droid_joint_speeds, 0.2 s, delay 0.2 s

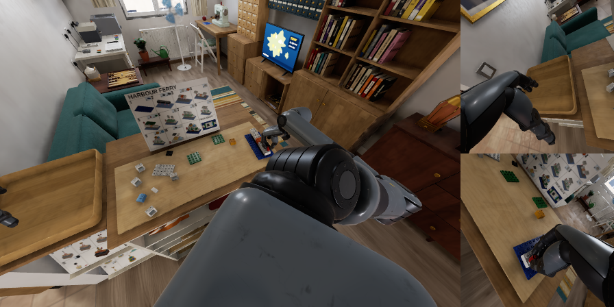R joints -50 35 43 116 69 -65 -23, 202 -603 79, -15 4 -99, 98 -11 -15, 4, tips 17 36 123, 25 61 125, 6 53 124, -14 43 56. L joints 48 39 -34 115 35 -100 55, 598 107 312, 0 0 -100, -100 0 0, 96, tips 17 13 122, 29 -106 123, 6 -107 125, -18 -107 121. Torso joints 758. Base. Head -58 51. Camera 92 -65 657, 34 -53 -78, -85 -53 0

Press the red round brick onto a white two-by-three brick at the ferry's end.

[-0.05, -0.10, 0.06, 0.04, 0.07, 0.05, -0.10, 1.00, 0.000, 0.000, 0.000, 0.000, 0.000, 0.000, 0.000, 0.000, 0.000, 0.000, 0.000, 0.000, -0.01, 0.01, 0.01, 0.02, 0.00, 0.00, 0.00, 0.00, 0.000, 0.000, 0.000, 0.000, 0.000, 0.000, 0.000, 0.000, 0.000, 0.000, 0.000, 0.000, 0.000, 0.000, 0.000, 0.00, 0.00, 0.00]
